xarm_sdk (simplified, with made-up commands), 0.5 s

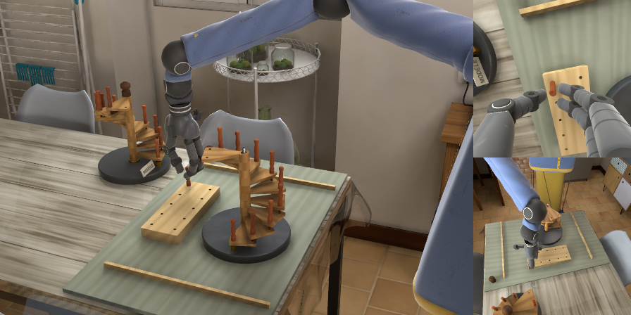R 967 -95 854, 0 0 -100, -100 1 0, 19, tips 0 -21 176, 15 20 178, -15 20 178. Base. Camera -166 1087 1735, 55 -69 -46, -79 -61 -3
arm.set_servo_cartesian([966.8, -94.9, 853.5, 179.7, 0.0, -90.4])
arm.set_gripper_position(105)
arm.move_thumb(0.0, -21.2, 176.3)
arm.move_index(15.2, 19.8, 178.2)
arm.move_middle(-15.2, 20.3, 177.8)
base.move(0.0, 0.0, 0.0)

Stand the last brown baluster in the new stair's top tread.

arm.set_servo_cartesian([966.7, -95.2, 854.1, 179.9, 0.0, -90.4])
arm.set_gripper_position(45)
arm.move_thumb(0.0, -16.3, 176.6)
arm.move_index(15.2, 15.0, 178.1)
arm.move_middle(-15.2, 13.9, 178.6)
base.move(0.0, 0.1, 0.0)
